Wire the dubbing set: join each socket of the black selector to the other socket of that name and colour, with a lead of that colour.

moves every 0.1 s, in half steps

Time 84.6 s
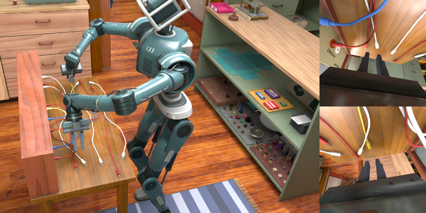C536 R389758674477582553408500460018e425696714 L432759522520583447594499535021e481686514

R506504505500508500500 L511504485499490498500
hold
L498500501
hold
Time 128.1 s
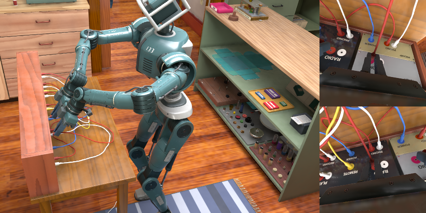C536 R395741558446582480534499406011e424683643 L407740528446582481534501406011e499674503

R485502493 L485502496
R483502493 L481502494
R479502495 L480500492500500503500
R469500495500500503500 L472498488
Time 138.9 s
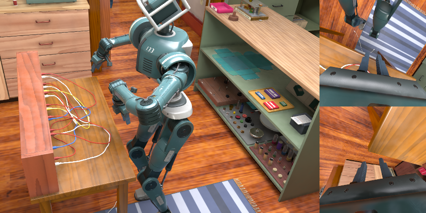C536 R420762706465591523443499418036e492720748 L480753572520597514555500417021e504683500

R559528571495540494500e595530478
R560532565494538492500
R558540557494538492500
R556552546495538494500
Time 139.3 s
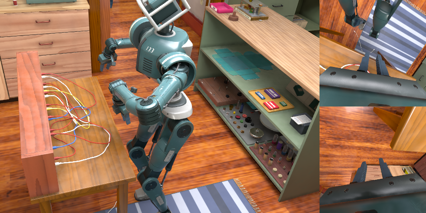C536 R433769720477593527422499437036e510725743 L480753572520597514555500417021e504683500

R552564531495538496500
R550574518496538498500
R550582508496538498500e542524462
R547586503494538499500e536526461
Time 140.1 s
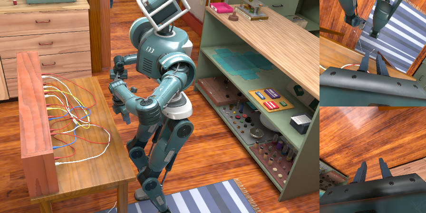C536 R453803725496596527401499489036e528735726 L480753572520597514555500417021e504683500

R546588502496538498500e518528450
R546588499494538499500e515528449
R544588496496538501500e511528450
R540588491496538501500e505528449
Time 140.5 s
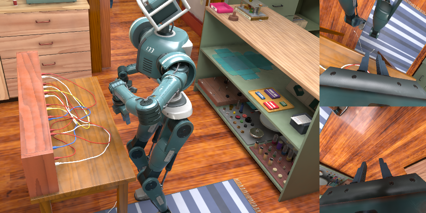C536 R463821725503597524401499517036e531741715 L480753572520597514555500417021e504683500

R538588487496538501500e500530448
R538588485497538502500e495530449
R537590483497538502500e491528450
R534590483497538502500e483528453
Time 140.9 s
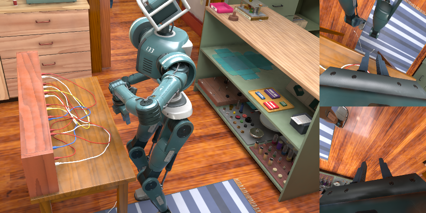C536 R471840722509598520410499543036e530747704 L480753572520597514555500417021e504683500

R534590483497540502500e478528456
R533584484497536502500e475524462
R529572486497532502500e473520470
R523556488497524502500
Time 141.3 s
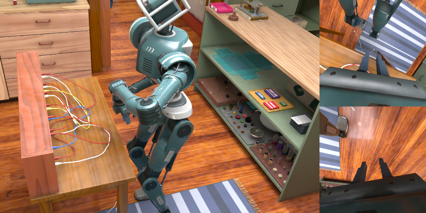C536 R478858719512598514424499565036e525753696 L480753572520597514555500417021e504683500

R516538491498516501500
R508520497498510501500
R502508499
R502502499500500500500
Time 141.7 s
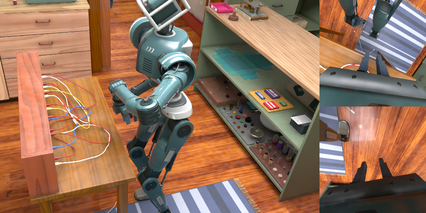C536 R480864717512599512430500572036e522754695 L480753572520597514555500417021e504683500

hold
hold
B499501503
B497503511
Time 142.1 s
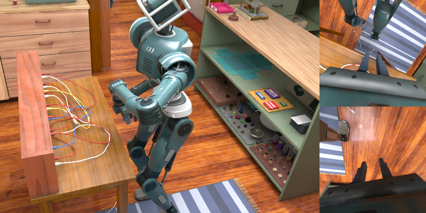C536 R480864717512599512430500571036e522754694 L480753571520597514556500417021e504683499

B494505523
R500498500 B492507536
B489510548
B487512558
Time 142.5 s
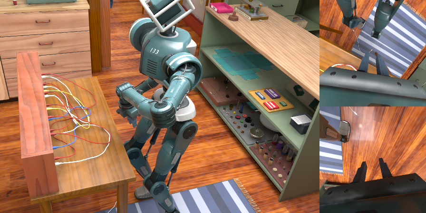C536 R476864711511599513423500564036e520754692 L490753566519597516563500423021e521683497

B484514566
B483515572
B482516577
B481516579
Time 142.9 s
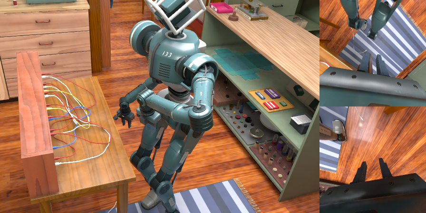C536 R469863696508599515412500547036e516754687 L512753557515597519578500437021e557683495

B481516580
B481516578
B482515574
B484514567
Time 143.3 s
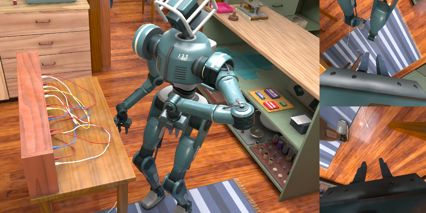C536 R465863678504599517403500526036e513754680 L539753553510597522590501456021e596683503

B486512560
B488510551
B491508540
B494506528
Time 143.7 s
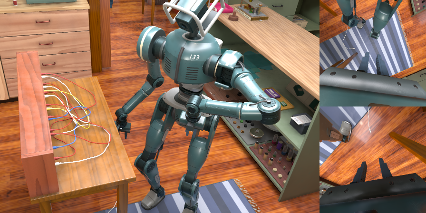C536 R465863666501599517401500511036e512754676 L557753554507597524596501471021e621683513

B497503515
hold
hold
hold
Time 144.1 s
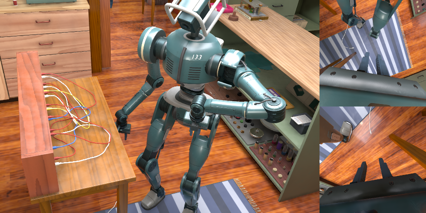C536 R465864664501599517400500508036e512754675 L560753554506597524596500473021e625683515

hold
hold
R500502500 L500502500
R500508500e500508500 L500508500e500508500
R500516500e500518500 L500516500e500518500
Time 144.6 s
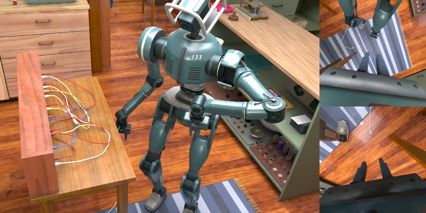C536 R465864664501599517400500508036e512755675 L560754554506597524596500473021e625684515

R500526500e501526502 L500526500e500526500
R500534500e501534502 L500534500e500534500
R500542500e500542500 L500542500e500542500
R499548498e498546497 L500548500e500546500
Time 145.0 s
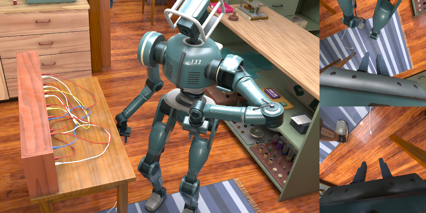C536 R465871664501599517400500508036e512762675 L560761554506597524596500473021e625691515

R500554500e493548493 L500554500e499550498
R500550500e496546495 L500550500e500546500
R500546500e499544498 L500546500e500544500
R500544500e500544500 L500544500e500544500
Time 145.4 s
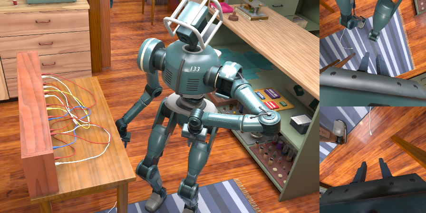C536 R465882664501599517400500508036e511771674 L560771554506597524596500473021e625701515

R500544500e500544500 L500544500e500544500
R499540498e501542502 L500540500e500542500
R500540500e501542502 L500542500e500542500
R500540500e501542502 L500540500e500542500
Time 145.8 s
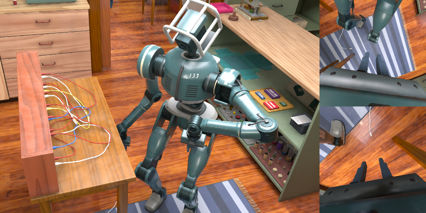C536 R465891664501599517400500508036e511780674 L560781554506597524596500473021e625710515

R500544500e500544500 L500544500e500544500
R500542500e500544500 L500542500e500542500
R500544500e499544498 L500544500e500544500
R500542500e500542500 L500542500e500542500
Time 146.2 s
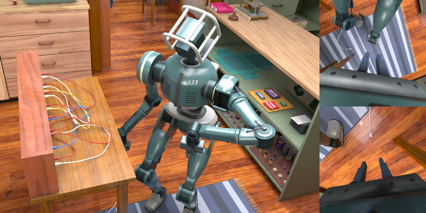C536 R465900664501599517400500508036e511789674 L560790554506597524596500473021e625719515

R500542500e501542502 L500542500e500542500
R500542500e501542502 L500542500e500542500
R500544500e499544498 L500544500e500544500
R500542500e500542500 L500542500e500542500
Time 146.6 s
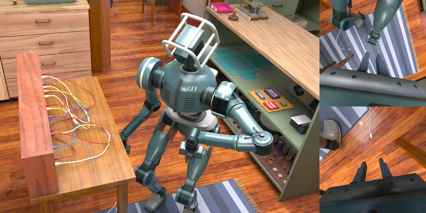C536 R465909664501599517400500508036e511799674 L560799554506597524596500473021e625728515

R500542500e500542500 L500542500e500542500
R500542500e500542500 L500542500e500542500
R500542500e500542500 L500542500e500542500
R500540500e501542502 L500540500e500540500
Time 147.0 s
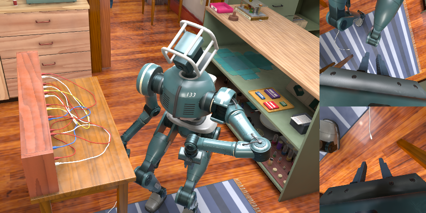C536 R465918664501599517400500508036e511807674 L560808554506597524596500473021e625737515

R500540500e501542502 L500540500e500542500
R500544500e500542500 L500542500e500544500
R500544500e500542500 L500544500e500544500
R500542500e500542500 L500542500e500542500
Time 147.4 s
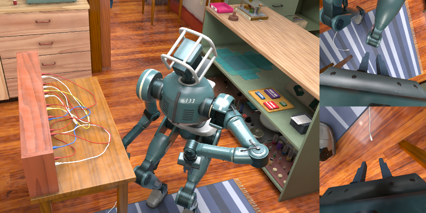C536 R465927664501599517400500508036e511816674 L560816554506597524596500473021e625746515

R500538500e501540502 L500540500e500540500
R500534500e505538504 L500534500e501536502
R500528500e507536507 L500526500e503532500
R500518500e506524505 L500516500e503522500
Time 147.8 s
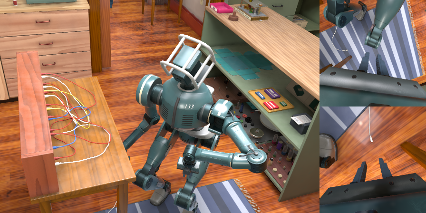C536 R465934664501599517400500508036e511824675 L560824554506597524596500473021e625754515

R500508500 L500508500
hold
hold
hold
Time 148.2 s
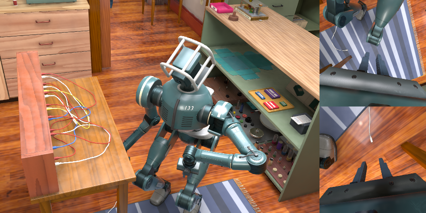C536 R465935664501599517400500508036e512826675 L560824554506597524596500473021e625755515

L500502500
hold
Re486496515
Re467488533
Re453484544
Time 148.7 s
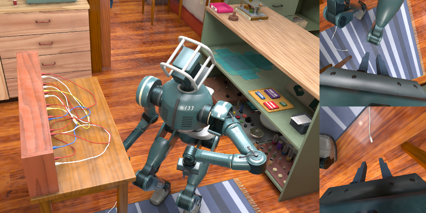C536 R465935664501599517400500508036e509825678 L560825554506597524596500473021e625755515

Re449482542
Re445482537
Re441480531
Re439480524
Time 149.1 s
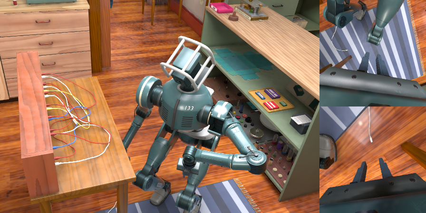C536 R465935664501599517400499508036e498821686 L560824554506597524596500473021e625755515

Re440480519
Re439482514
R502500499e437482508
Re437482501
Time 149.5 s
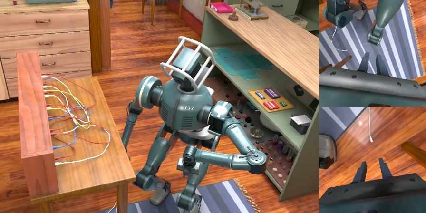C536 R465935664501598517400499508036e485817689 L560825554506597524596500473021e625755515

R500500500e440482496
R498500501e454488494
Re476494498
hold
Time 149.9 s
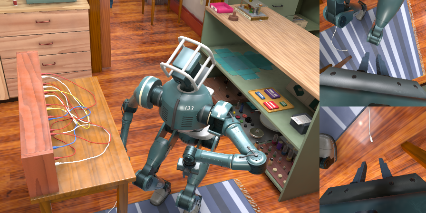C536 R465935664501599517400499508036e476814688 L560825554506597524596500473021e625755515

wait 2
R500502500
R500508500 L500508500
R500518500e500518500 L500518500e500518500
R500532500e500532503 L500532500e500532500
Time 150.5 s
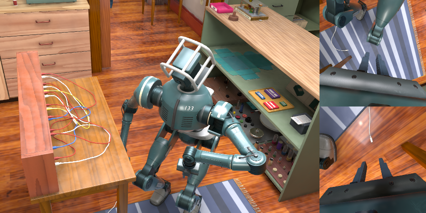C536 R465937664501599517400499508036e476816688 L560826554506597524596500473021e625756515

R500544500e498544501 L500544500e500544500
R500552500e501550494 L500552500e500548500
R500554500e504552492 L500556500e499550498
R502550499e504548495 L500550500e500546500
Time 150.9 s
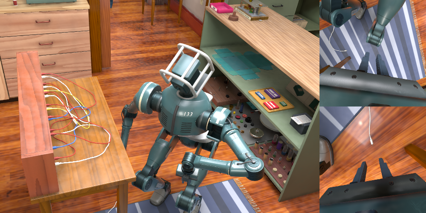C536 R465947664501598517400499508036e476826687 L560837554506597524596500473021e625766515

R500544500e500542500 L500544500e500544500
R502542499e498542501 L500542500e500544500
R500542500e498542501 L500542500e500542500
R500542500e501542502 L500542500e500542500
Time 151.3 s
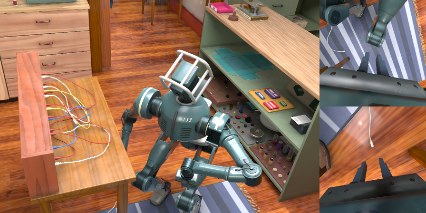C536 R465956664501599517400499508036e476835687 L560846554506597524596500473021e625776515

R499540498e501542502 L500540500e500542500
R500542500e500542500 L500542500e500542500
R500542500e500542500 L500542500e500542500
R500542500e500542500 L500542500e500542500
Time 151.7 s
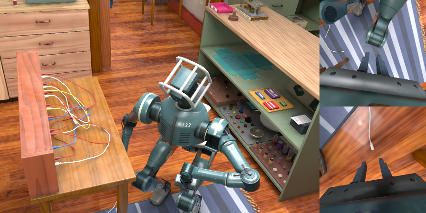C536 R465965664501599517400499508036e476844687 L560855554506597524596500473021e625784515

R500540500e500542500 L500540500e500542500
R500536500e498538504 L500536500e501538502
R500526500e495530511 L500526500e503532500
hold
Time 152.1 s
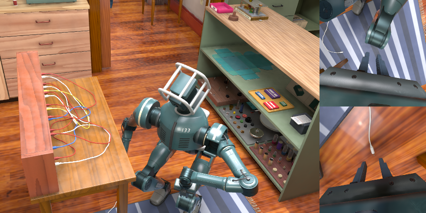C536 R465973664501599517400499508036e476852688 L560862554506597524596500473021e625792515

hold
L500500500
hold
R500502500
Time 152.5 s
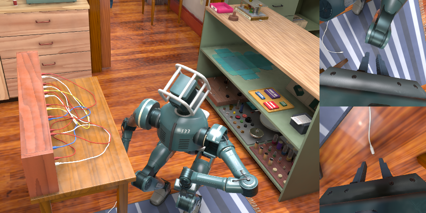C536 R465973664501599517400499508036e476852688 L560862554506597524596500473021e625793515

R500502500500500500492
R500510500
R499522498502498499500e514518482
R498538497503496500500e528534467
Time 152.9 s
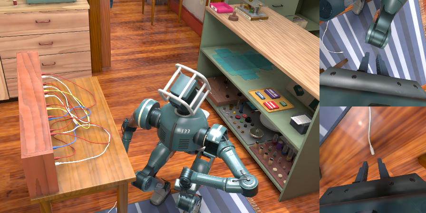C536 R465975664501598518400500508028e477854687 L560863554506597524596500473021e625793515

R495552494504494499500e537544449
R496554495504494499500e534544441
R498548497e525538440
R500538500
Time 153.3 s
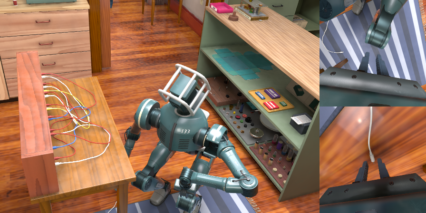C536 R464985663501598520400500504028e483862675 L560863554506597524596500473021e625793515

R500528500
R500520500
R499516498
R499512498
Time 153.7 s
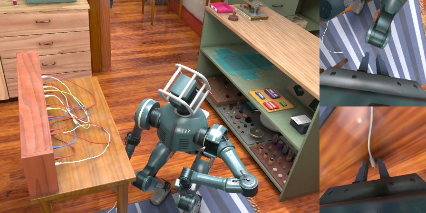C536 R464990663501598520400500504028e484865668 L560863554506597524596500473021e625793515

hold
R500502500
hold
R500500500502498499472
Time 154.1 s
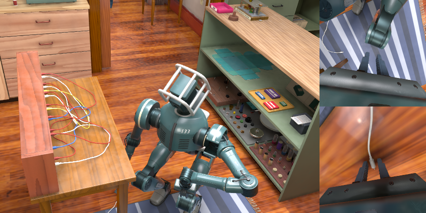C536 R464991663501598520400500504028e484866666 L560863554506597524596500473021e625793515

hold
R500500500500500500500
hold
hold
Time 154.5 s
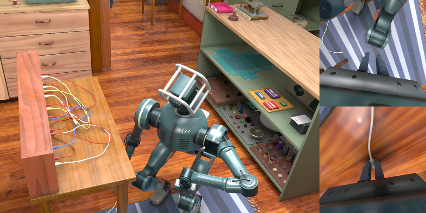C536 R464991663501598520400500504011e483866666 L560863554506597524596500473021e625793515

hold
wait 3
R500494500e502496499 L500494500
R500488500e502488499 L500488500e500488500
R500482500e500480497 L500480500e500480500
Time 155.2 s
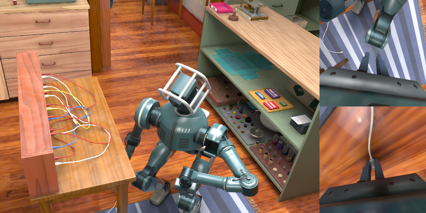C536 R464989663501598520400500504011e484865666 L560861554506597524596500473021e625792515

R500476500e499474498 L500476500e500474500
R500468500e499468498 L500468500e500468500
R500460500e500460500 L500462500e500462500
R500454500e501456504 L500456500e500456500
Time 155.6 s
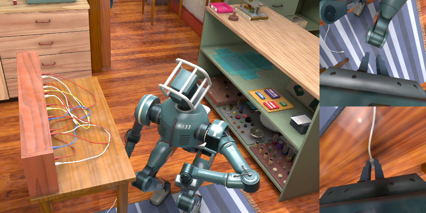C536 R464982663501598520400500504011e484858666 L560853554506597524596500473021e625785515

R500450500e501452512 L500452500e500454500
R500448500e500452517 L500448500e501452502
R500450500e499454513 L500450500e501456502
R501454502e500456507 L500454500e500456500
